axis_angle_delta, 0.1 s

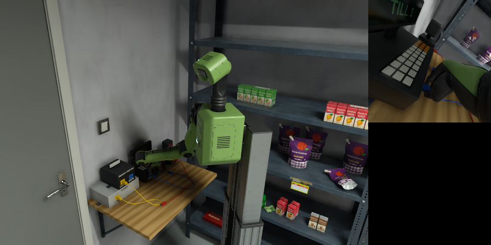R 308 -500 50, -5 -6 -100, -73 -68 8, 9, tips 13 33 124, 23 59 126, 4 55 126, -13 51 122. Base. Camera 371 1061 1057, -15 -91 -38, -99 16 1

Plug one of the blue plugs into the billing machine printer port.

position: 0.8 -0.3 0.1; rotation: -0.14 -0.95 0.28 0.6; gripper: 0.0; thumb: 0.5 2.4 -0.9; index: -0.2 -1.6 -0.6; middle: 0.0 -0.8 -0.4; ring: 0.0 -0.1 -0.1
